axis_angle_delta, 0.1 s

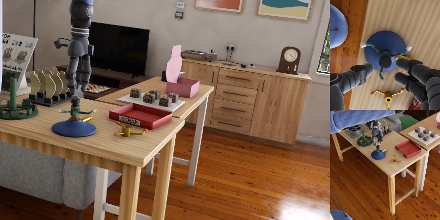R 422 -664 161, 0 1 -100, 66 -75 -1, 41, tips 0 -33 176, 15 30 177, -15 30 177. Base. Camera -625 -103 431, 70 -67 -26, -66 -74 12

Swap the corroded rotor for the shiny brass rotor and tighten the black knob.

position: 0.0 0.0 -0.2; rotation: -0.13 -0.14 -0.98 2.1; gripper: 4.4; thumb: 0.0 -0.1 0.0; index: 0.0 0.2 0.0; middle: 0.0 0.2 0.0
base: 0.0 0.0 0.0
